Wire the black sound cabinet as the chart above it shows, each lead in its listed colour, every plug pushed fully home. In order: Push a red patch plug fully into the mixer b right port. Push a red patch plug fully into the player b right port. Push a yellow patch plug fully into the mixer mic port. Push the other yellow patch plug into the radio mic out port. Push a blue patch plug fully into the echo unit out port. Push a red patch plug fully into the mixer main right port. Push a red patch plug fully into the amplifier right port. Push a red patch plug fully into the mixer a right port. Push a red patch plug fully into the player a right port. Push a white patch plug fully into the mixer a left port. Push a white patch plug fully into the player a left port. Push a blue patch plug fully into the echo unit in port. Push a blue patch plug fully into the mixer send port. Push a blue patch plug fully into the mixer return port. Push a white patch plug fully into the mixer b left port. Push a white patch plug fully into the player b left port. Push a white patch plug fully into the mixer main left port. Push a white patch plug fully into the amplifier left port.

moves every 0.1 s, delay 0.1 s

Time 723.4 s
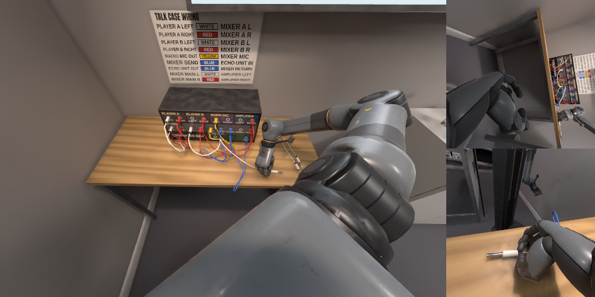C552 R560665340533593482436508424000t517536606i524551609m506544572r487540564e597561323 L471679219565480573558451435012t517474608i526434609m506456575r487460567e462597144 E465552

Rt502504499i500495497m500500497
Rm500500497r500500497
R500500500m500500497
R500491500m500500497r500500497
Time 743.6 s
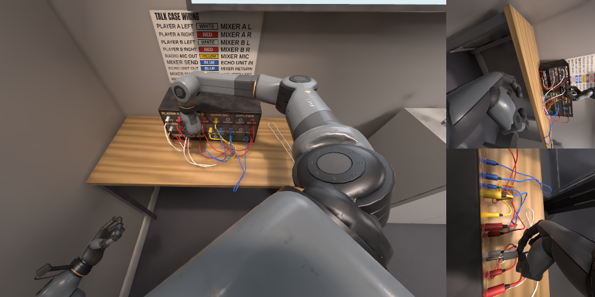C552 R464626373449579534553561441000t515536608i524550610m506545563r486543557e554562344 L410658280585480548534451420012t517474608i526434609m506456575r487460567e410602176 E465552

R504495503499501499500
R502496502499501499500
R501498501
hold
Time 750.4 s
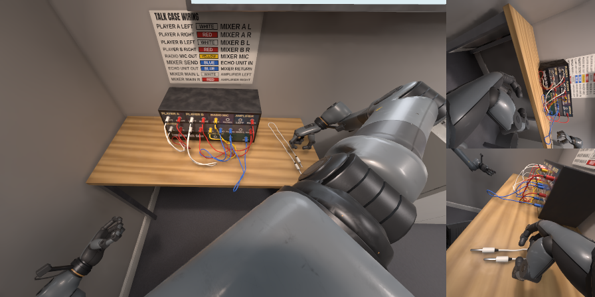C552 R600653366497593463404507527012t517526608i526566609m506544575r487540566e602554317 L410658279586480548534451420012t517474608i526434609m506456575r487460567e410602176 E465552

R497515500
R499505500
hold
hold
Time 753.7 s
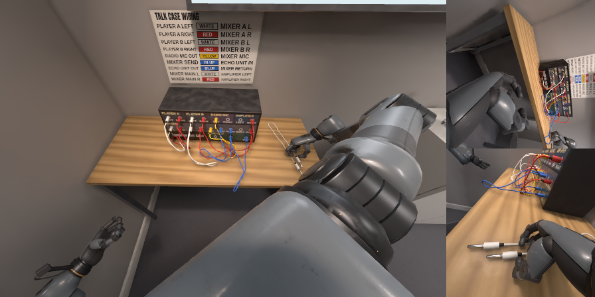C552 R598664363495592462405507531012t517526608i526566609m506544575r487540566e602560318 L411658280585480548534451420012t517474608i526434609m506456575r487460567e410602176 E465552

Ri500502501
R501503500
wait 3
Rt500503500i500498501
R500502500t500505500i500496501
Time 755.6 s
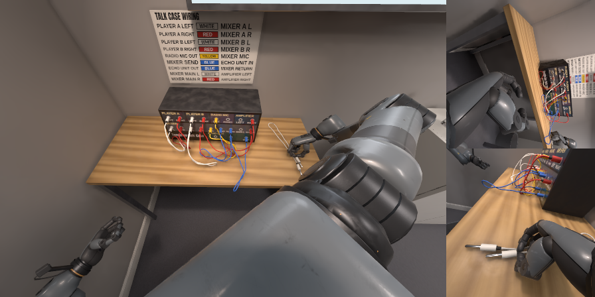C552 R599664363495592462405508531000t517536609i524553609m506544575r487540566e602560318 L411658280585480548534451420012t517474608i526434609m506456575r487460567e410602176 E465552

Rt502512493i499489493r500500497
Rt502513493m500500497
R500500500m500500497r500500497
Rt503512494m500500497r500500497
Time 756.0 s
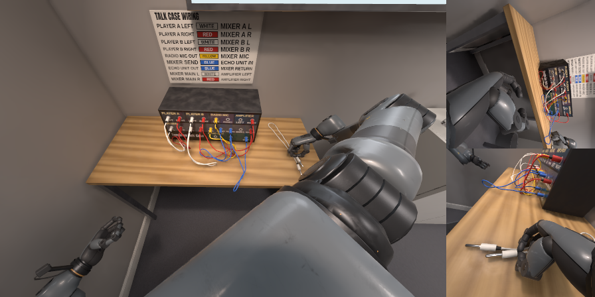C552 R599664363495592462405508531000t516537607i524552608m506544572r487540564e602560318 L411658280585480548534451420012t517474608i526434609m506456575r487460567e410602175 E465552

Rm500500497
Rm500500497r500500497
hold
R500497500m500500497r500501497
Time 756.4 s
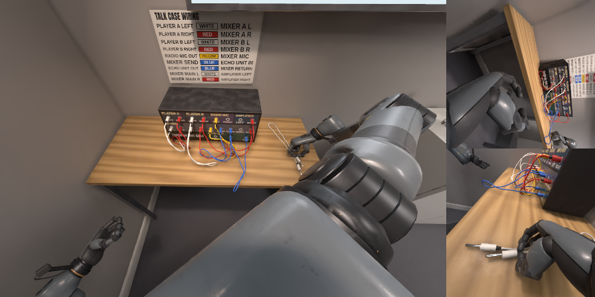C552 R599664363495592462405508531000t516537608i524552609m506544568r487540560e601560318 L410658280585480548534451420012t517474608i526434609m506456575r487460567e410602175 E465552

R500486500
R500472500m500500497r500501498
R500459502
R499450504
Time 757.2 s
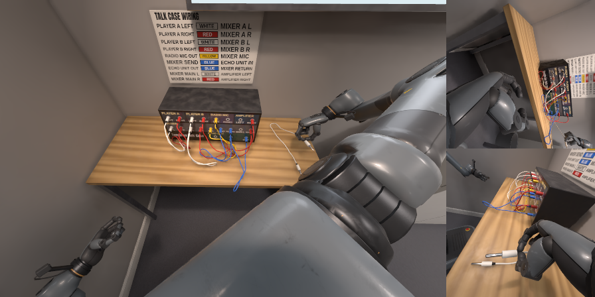C552 R598629367495593463405508531000t516537608i524552609m506545563r486543556e602535312 L410658279585480548534451420012t517474608i526434609m506456575r487460567e410602175 E465552

R498443510500500499500
R496443509500500497500
R491444508500500495500
R487446507500498494500
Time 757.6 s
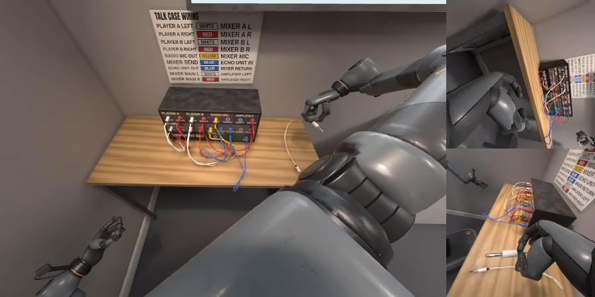C552 R596605371500593463406512532000t516537608i524552609m506545563r486543556e600523308 L410658279586480548534451420012t517474608i526434609m506456575r487460567e410602175 E465552

R485453504501491495500
R483462502501483496500
R481469500501478496500
R480472499501477496500
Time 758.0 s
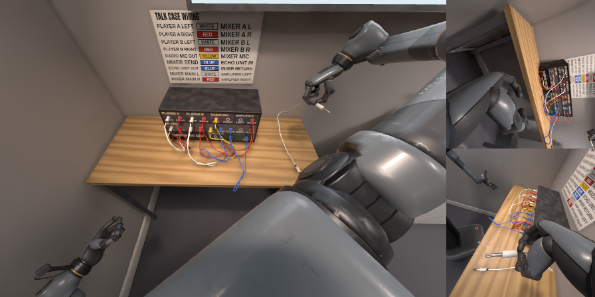C552 R590589373512593466403518515000t516537608i524552609m506545563r486543556e599519306 L411658280585480548534451420012t517474608i526434609m506456575r487460567e410602176 E465552

R477474497502476496500e500501502
R473477495502476496500
R471480494502476497500
R470484493502476497500
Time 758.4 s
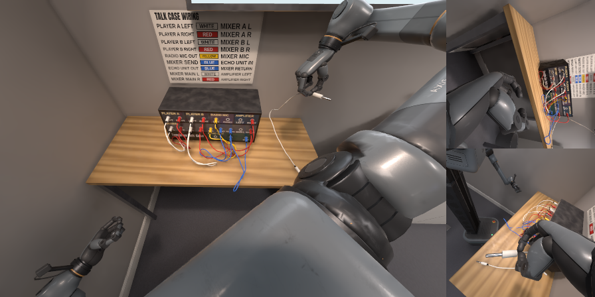C552 R580578371529593477405524481000t516537608i524552609m506545563r486543556e598518306 L410658279585480548534451420012t517474608i526434609m506456575r487460567e410602176 E465552

R468489493503476497500
R467493492503476498500
R467498491503476498500
R467504491504476498500
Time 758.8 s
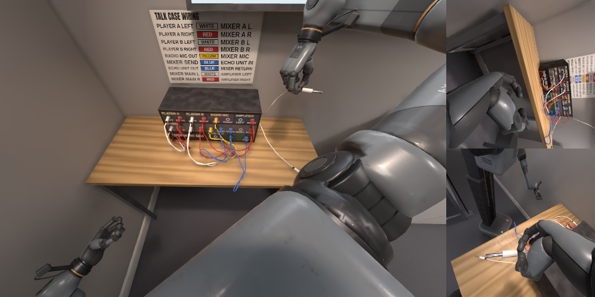C552 R565574368539592495422530445000t516537608i524552609m506545563r486543556e598520309 L411658280585480548534451420012t517474608i526434609m506456575r487460567e410602175 E465552

R468509491504476499500
R469512491503476500500
R470515491503476500500
R472518491504477500500
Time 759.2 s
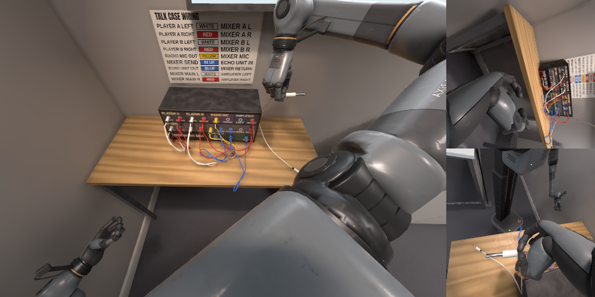C552 R551579365538591515447535423000t516537608i524552609m506545563r486543556e598527314 L411658280585480548534451420012t517474608i526434609m506456575r487460567e410602175 E465552

R474519491504477500500
R474520490504476501500
R474521490504476501500
R475521491504476502500
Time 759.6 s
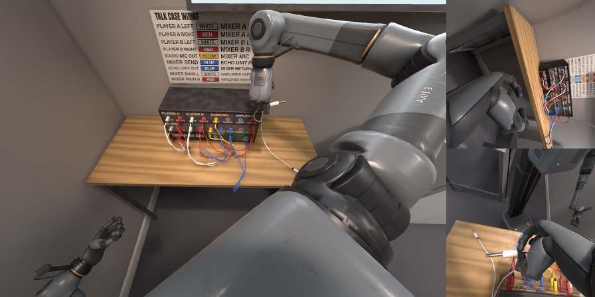C552 R541587362530590531473539412000t516537608i524552609m506545563r486543556e597533318 L411658279585480548534451420012t517474608i526434609m506456575r487460567e410602175 E465552

R476522491504476502500
R477523490504476502500
R479523488504476502500
R482525488503476503500
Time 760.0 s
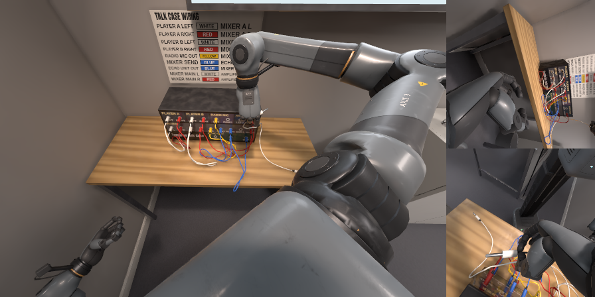C552 R530597358514588544504544410000t516537608i524552609m506545563r486543556e595541323 L410658279585480548534451420012t517474608i526434609m506456575r487460567e410602175 E465552

R487528490502476502500
R492532493501475501500
R497534497500476501500
R500535500500476501500
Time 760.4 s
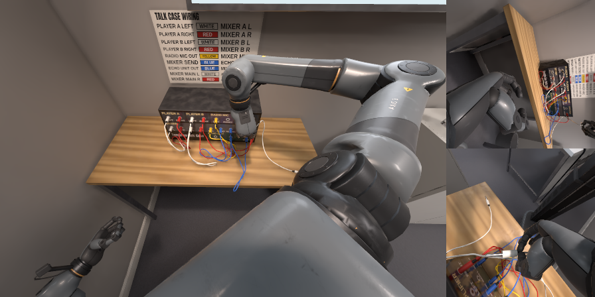C552 R524611354492587548538547421000t516537608i524552609m506545563r486543556e595547324 L411658279585480548534451420012t517474608i526434609m506456575r487460567e410602175 E465552

R501534502500476500500
R501533503500476500500
R502533505500476500500
R502533506500478500500
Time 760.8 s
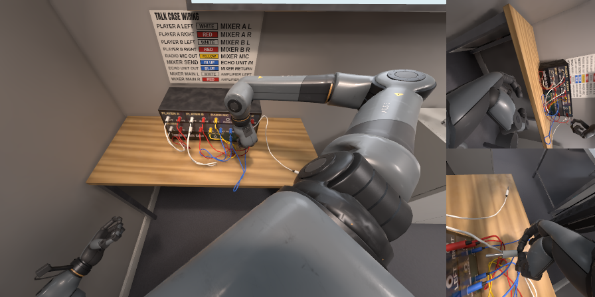C552 R524624355478587543561547437000t516537608i524552609m506545563r486543556e595550324 L410658280585480548534451420012t517474608i526434609m506456575r487460567e410602176 E465552

R502533507500483500500
R501532507500489500500
R501528507
R500521506
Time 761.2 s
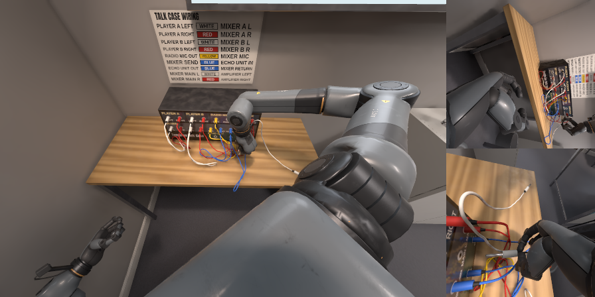C552 R525640358468588537574547452000t516537608i524552609m506545563r486543556e595557325 L410658279585480548534451420012t517474608i526434609m506456575r487460567e410602175 E465552

R500511503
R500503501
hold
hold
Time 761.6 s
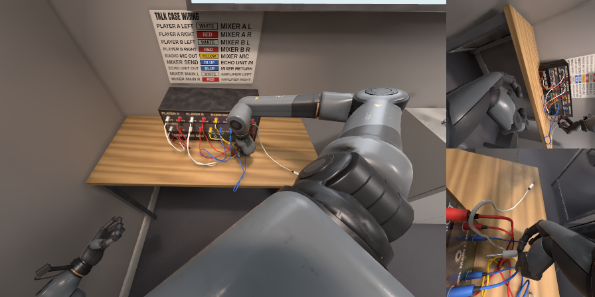C552 R525643359469587537574547452000t516537608i524552609m506545563r486543556e594559325 L410658279585480548534451420012t517474608i526434609m506456575r487460567e410602176 E465552

R500500504499501500500
R500500509497503500500
R499500513496504501500
R500500514496503501500
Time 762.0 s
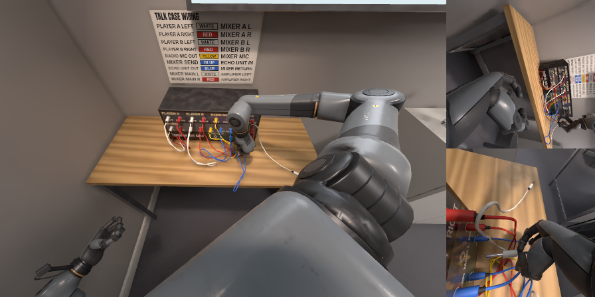C552 R524643362470588535572546448000t516537608i524552609m506545563r486543556e593560326 L410658280585480548534451420012t517474608i526434609m506456575r487460567e410602176 E465552

R500500513498502501500
R500500512499502500500
R500499511
R500499509
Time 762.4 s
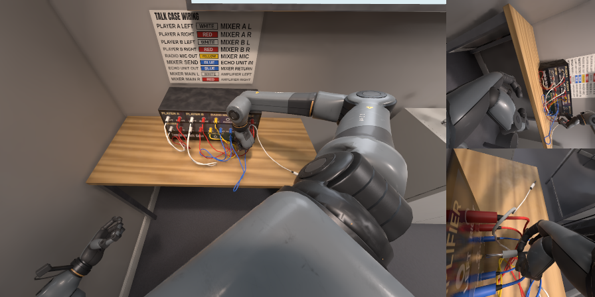C552 R524643367470589533570544444000t516537608i524552609m506545563r486543556e592563327 L410658280585480548534451420012t517474608i526434609m506456575r487460567e410602176 E465552

R500499508
R501499507
R502496505502500499500
R502494504
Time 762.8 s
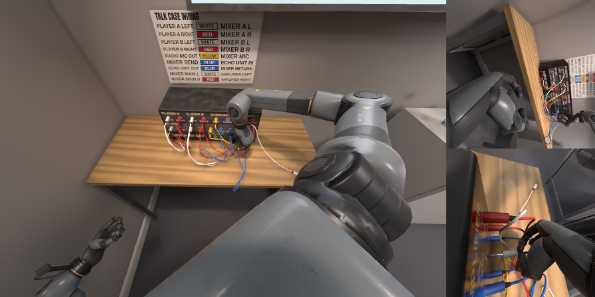C552 R525642371471589534570544445000t516537608i524552609m506545563r486543556e590563328 L410658279585480548534451420012t517474608i526434609m506456575r487460567e410602175 E465552

R502496502501501499500
R501499501
hold
Rt503510495i499491494
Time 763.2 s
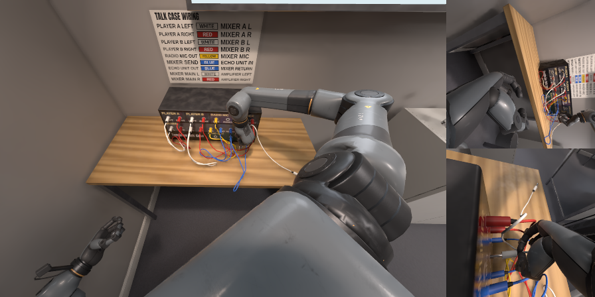C552 R525641372472589535570544444000t516537608i524552609m506545563r486543556e591563328 L411658279585480548534451420012t517474608i526434609m506456575r487460567e410602175 E465552

Rt502507497i499494497
R500499504t502506497i500495497
R500499509
R500500512
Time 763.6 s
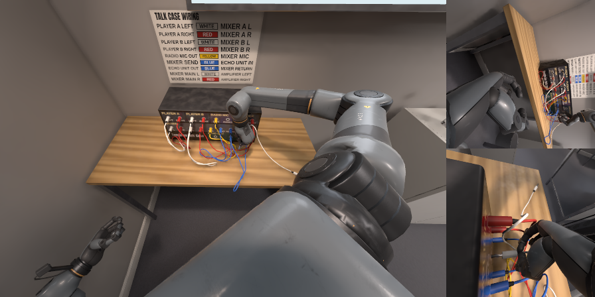C552 R525641372472589535570544444000t515537608i524552609m506545563r486543556e590563328 L410658280585480548534451420012t517474608i526434609m506456575r487460567e410602176 E465552

R501500512t503507497i499493496
R501500511t503508497i499492496
R500501510t503509496i499491495
R500501512t503510495i499489494
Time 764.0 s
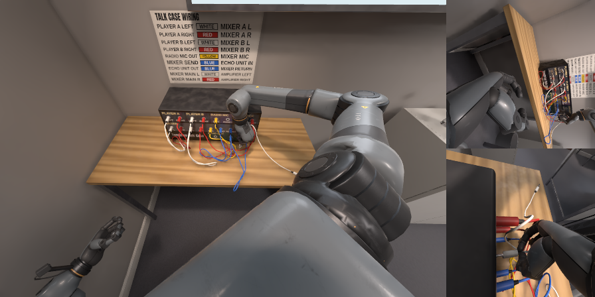C552 R525641375472589535570544444000t515538607i524553609m506545563r486543556e589564329 L411658280585480548534451420012t517474608i526434609m506456575r487460567e410602176 E465552

R501501514t504510495i499488493
R501501514t504511494
R501501514502500500500
hold
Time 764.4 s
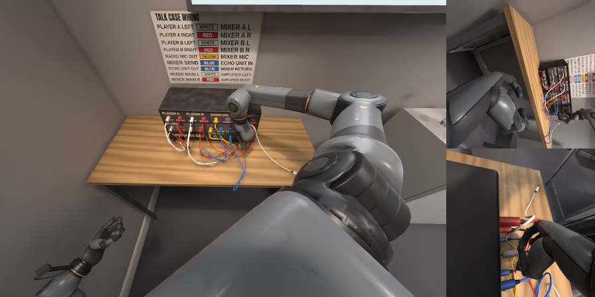C552 R525641377472589535570544444000t515539607i524553609m506545563r486543556e589564330 L411658280585480548534451420012t517474608i526434609m506456575r487460567e410602177 E465552

hold
R500501509
R500501510501500500500
R500501510
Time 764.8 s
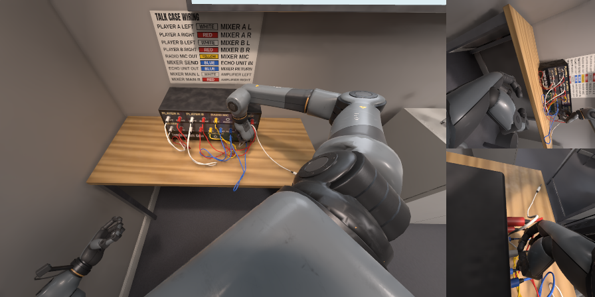C552 R525641378472589536570544444000t515539607i524553609m506545563r486543556e588564330 L410658280585480548534451420012t517474608i526434609m506456575r487460567e410602176 E465552

R500501510
R500500510
R500500511501500501500
R500500512
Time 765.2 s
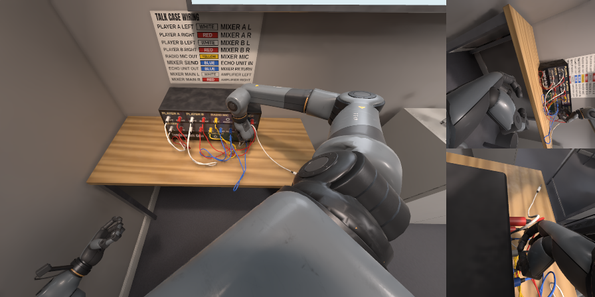C552 R525641379472589536570544444000t515539607i524553609m506545563r486543556e588565331 L410658280585480548534451420012t517474608i526434609m506456575r487460567e410602177 E465552

R500500512501501500500
R501500513
hold
R501501513
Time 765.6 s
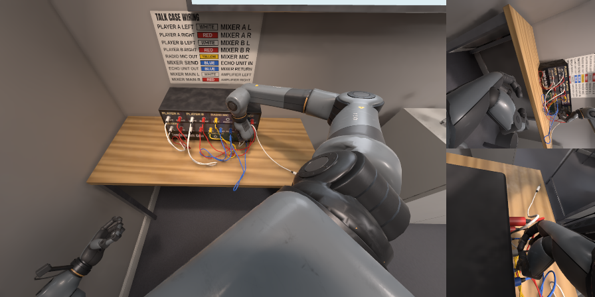C552 R525641379473589536569544443000t515540607i525554609m506545563r486543556e588565331 L411658280585480548534451419012t517474608i526434609m506456575r487460567e410602177 E465552

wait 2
R500501500t504508495i499489493m500500501r500500501
R500500497t503500498i500498497m500499505r500499504
R499500497t502491500i501509500m500501507r500497507
Rt502488501i501513500m500499509r500499506
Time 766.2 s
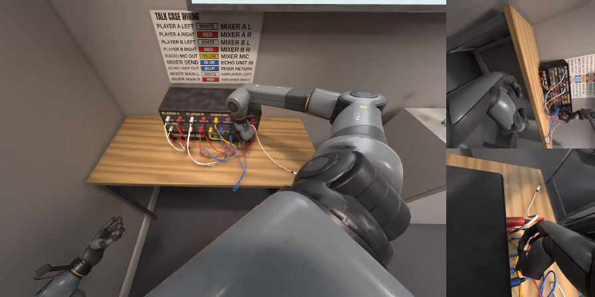C552 R525641377473589537569545443000t515539607i524553609m506545565r487542558e589564329 L410658279585480548534451420012t517474608i526434609m506456575r487460567e410602175 E465552

Rt501487502i501514501m500499507r500500506
R501498498t501493501i501508501m500499505r500500504
R505488494t500498500i500502500
R509477487500502500500
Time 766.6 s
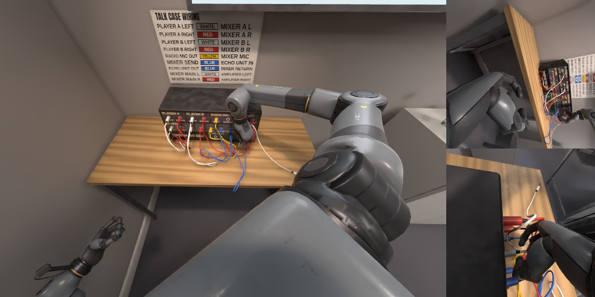C552 R525640376473589537569545444013t517526608i526567609m506544575r487541566e590562328 L411658280585480548534451420012t517474608i526434609m506456575r487460567e410602176 E465552

R509470473500510497500i500499500
R507466461499518494500
R504461461498524493500
R503455468497527492500
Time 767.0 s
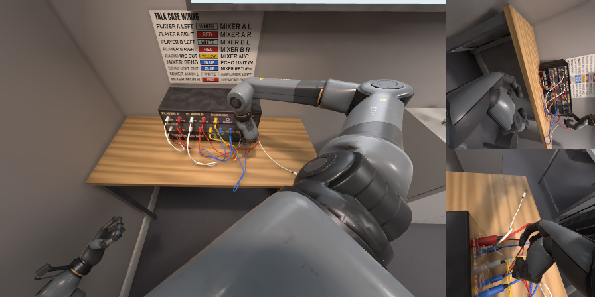C552 R529628366482590540563542434012t517526608i526566609m506544575r487540566e593555326 L410658280586480548534451420012t517474608i526434609m506456575r487460567e410602176 E465552

R509453474495529492500
R517456475495529492500
R527470469494529493500
R535486462493529494500
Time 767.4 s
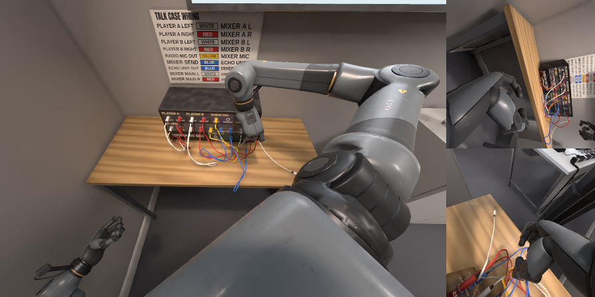C552 R534609353509592538535533412012t517526608i526566609m506544575r487540566e595546324 L411658279585480548533451420012t517474608i526434609m506456575r487460567e410602175 E465552

R541498460492528494500
R543506463492528495500e493431461
R545517474492529496500
R547526486491529497500
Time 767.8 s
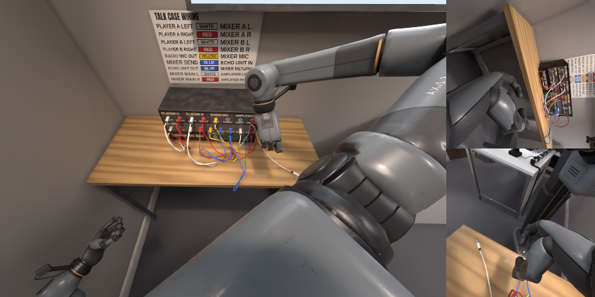C552 R551607337530593520498522402012t517526608i526566609m506544575r487540566e597519309 L410658280586480548534451420012t517474608i526434609m506456575r487460567e410602176 E465552

R547534500490529499500
R544539511492529500500
R541544517495528500500
R537546519498528500500
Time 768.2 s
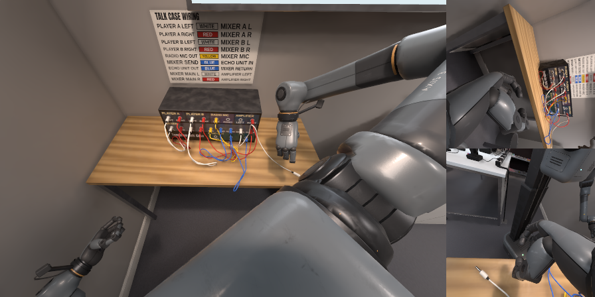C552 R573623335535593490452509413012t517526608i526566609m506544575r487540566e598521309 L410658279586480548534451420012t517474608i526434609m506456575r487460567e410602175 E465552

R531548518500528500500
R526550515501528500500
R517548510501525500500
R508543506501520500500
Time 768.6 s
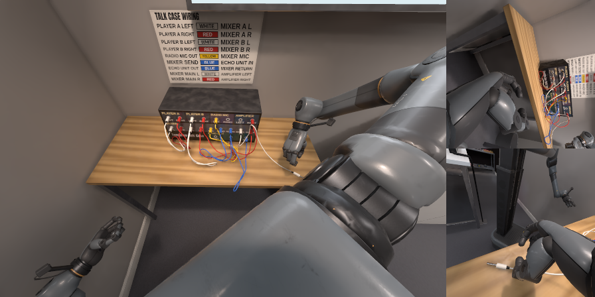C552 R585641341529593476423508437012t517526608i526566609m506544575r487540566e601534313 L411658280585480548534451420012t517474608i526434609m506456575r487460567e410602175 E465552

R501536503501513500500
R499527501501506500500
R498514501501502500500
hold
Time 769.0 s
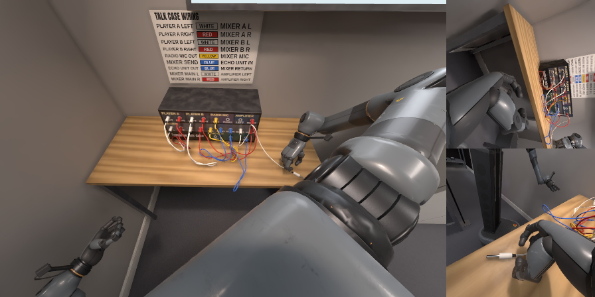C552 R587657342523593471411508454012t517526608i526566609m506544575r487540566e603547315 L410658279586480548534451420012t517474608i526434609m506456575r487460567e410602175 E465552

hold
R499500500501500500500
hold
hold
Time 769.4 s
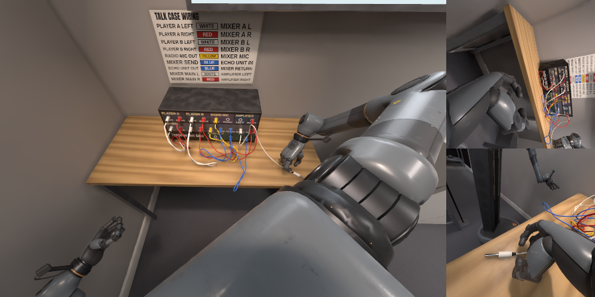C552 R586658342523593471411508455012t517526608i526566609m506544575r487540566e603547315 L410658279586480548534451420012t517474608i526434609m506456575r487460567e410602175 E465552

hold
R500501498
R501503497
R501504496499501500500
R500504496
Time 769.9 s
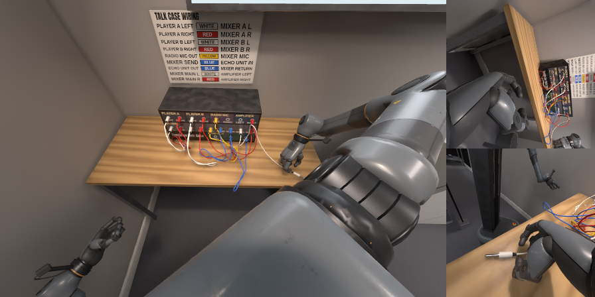C552 R587659341523593472411508455012t517526608i526566609m506544575r487540566e603547315 L410658279585480548534451420012t517474608i526434609m506456575r487460567e410602175 E465552

R500505496500501500500
R500505497500501500500
R500505498
R501505498
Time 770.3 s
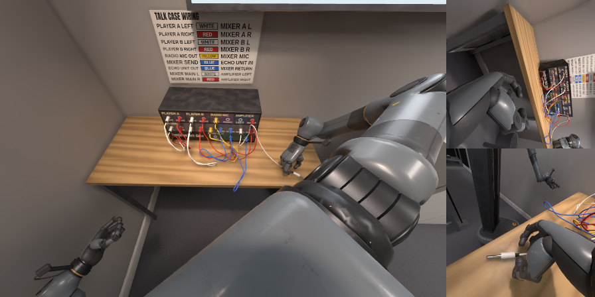C552 R587661340523593471410508456012t517526608i526566609m506544575r487540566e604549315 L410658279585480548534451420012t517474608i526434609m506456575r487460567e410602175 E465552

R501505499500501500500
R500506499
R500506499
R500505500
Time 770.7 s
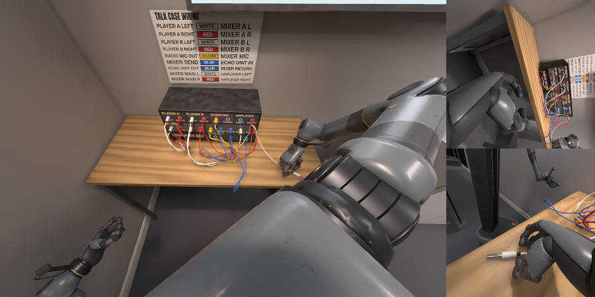C552 R587663339522593470410508457012t517526608i526566609m506544575r487540566e604550315 L410658279585480548534451420012t517474608i526434609m506456575r487460567e410602175 E465552

R500505501
R500506500
R500506500
R500500500
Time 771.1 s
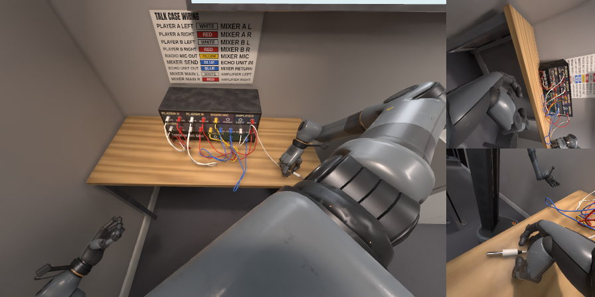C552 R587665340522593470410508457012t517526607i526566608m506544575r487540566e604553315 L411658280585480548534451420012t517474608i526434609m506456575r487460567e410602176 E465552

hold
hold
hold
R500500499
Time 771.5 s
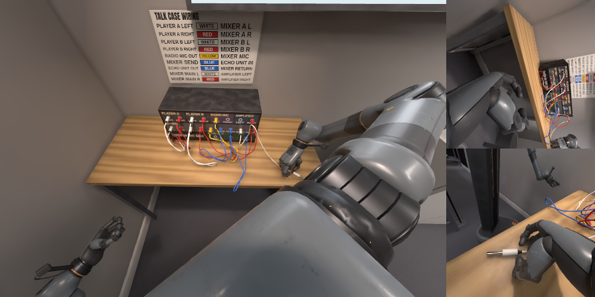C552 R587665339522593470410508457012t518526608i526566609m506544575r487540566e604552315 L410658279586480548534451420012t517474608i526434609m506456575r487460567e410602175 E465552

hold
Rt500504500i500495500
hold
Rt500504500i500495500
